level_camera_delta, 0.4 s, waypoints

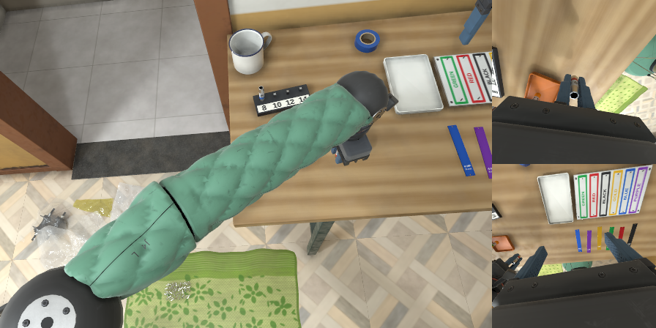R 409 528 471, 0 100 0, 98 0 17, 110. L 139 706 320, 0 100 0, 27 0 -96, 13. Camera 779, -8 92 39, 100 8 0

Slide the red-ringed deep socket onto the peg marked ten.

R499500501 L415480622500460500487
